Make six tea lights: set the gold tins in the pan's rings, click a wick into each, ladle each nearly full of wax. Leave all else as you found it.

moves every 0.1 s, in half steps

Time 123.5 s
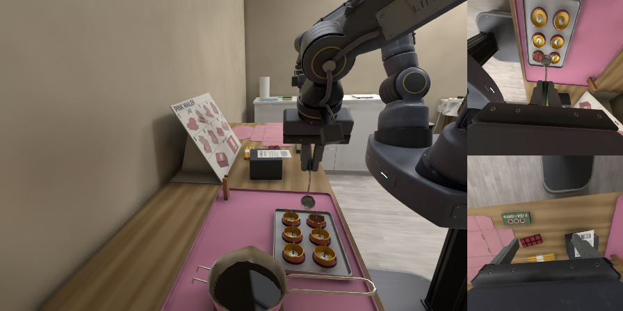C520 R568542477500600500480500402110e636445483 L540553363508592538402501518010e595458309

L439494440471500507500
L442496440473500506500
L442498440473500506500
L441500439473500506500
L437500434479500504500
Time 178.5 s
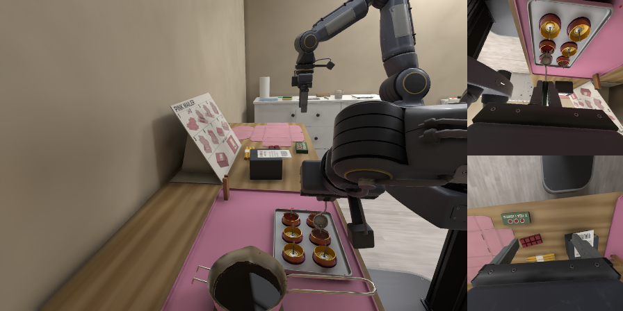C520 R568542477500600500480500402110e636445483 L545563352513571569402500518010e606513273

L505482523473500506500
L506478524469500508500
L505470523468500506500
L497462514472500504500
L477464494473500506500
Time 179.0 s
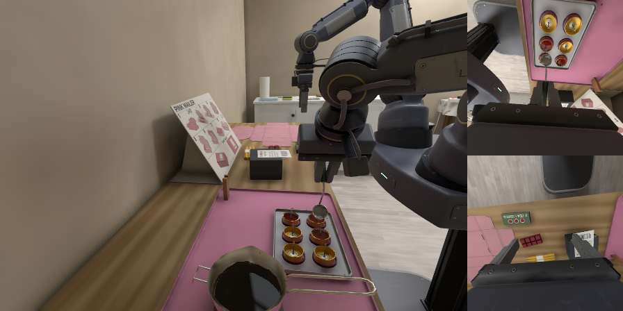C520 R568542477500600500480500402110e636445483 L545555357509588547402500518010e601493280

L455472472471500507500
L440482460468500506500e460466531
L434490455464500507500e453474534
L433496453464500507500
L433498453467500508500
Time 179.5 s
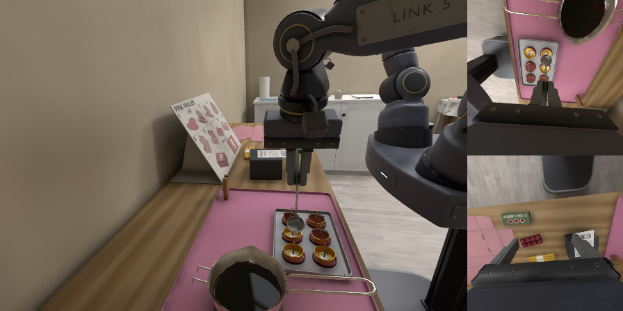C520 R568542477500600500480500402110e636444483 L528552345504598517402501518010e590483289

L432498447474500508500
L430500441482500505500
L431504435488500503500
L434510436492500503500e466530506
L452528453e471536500
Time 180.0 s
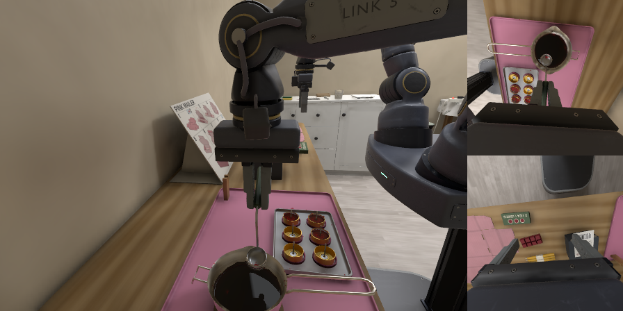C520 R568542477500600500480500402110e636444483 L509554328501600504402500518010e580486293

L469546470497500502500e475536498
L484556487497500502500e482530498
L496558498497500502500e486528497
L504550502e491524497
L504532502498500501500e493516497
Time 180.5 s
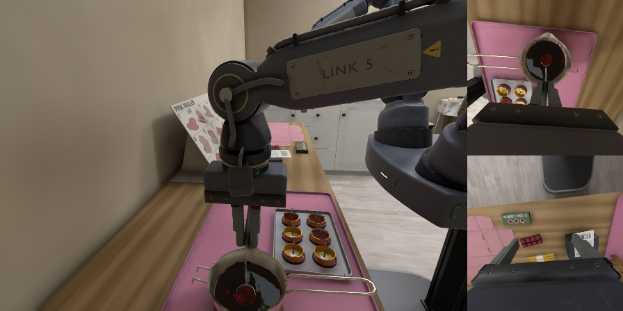C520 R568542477500600500480500402110e636445483 L506568326500600502402500518010e576494292

L503514501
hold
L503492501
L503484501
L501472502
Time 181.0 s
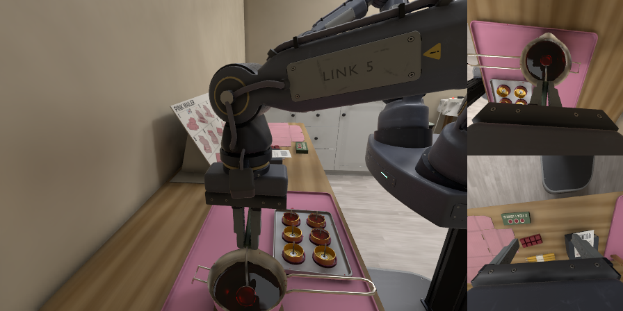C520 R568542477500600500480500402110e636444483 L506568326500600501402500518011e576494292

L501464502
L503464505496500501500
L507468510491500501500
L510474519482500502500
L514480529474500505500
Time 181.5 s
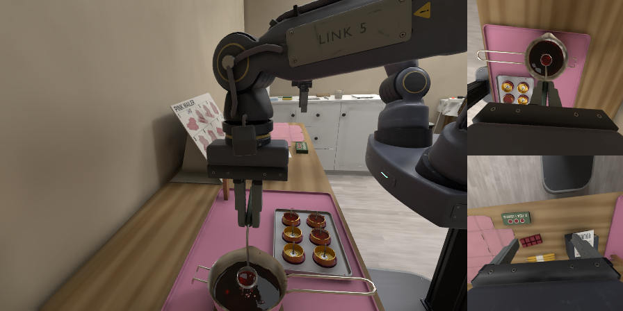C520 R568542477500600500480500402110e636444483 L507560329499600492402500518011e576488296

L515484531471500507500e485474532
L513486527473500506500e482482531
L510490519481500503500
L508494512487500502500
hold
